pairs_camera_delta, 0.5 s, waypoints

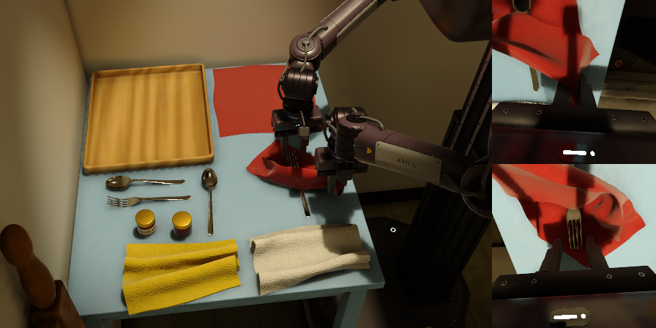R 118 -36 1353, 0 66 75, -99 13 -11, 36. L 208 55 1277, 0 66 75, 99 -9 8, 12. Base. Camera 1039, 0 -66 -75

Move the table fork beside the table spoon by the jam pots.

R: position x=+0 y=+13 z=+14 rotation rx=-0.1 ry=-0.1 rz=+0.0 | L: position x=+0 y=+0 z=+0 rotation rx=+0.0 ry=-0.1 rz=-0.1 grip=-3 | base forward=+0 left=+0 turn_left=+0.0
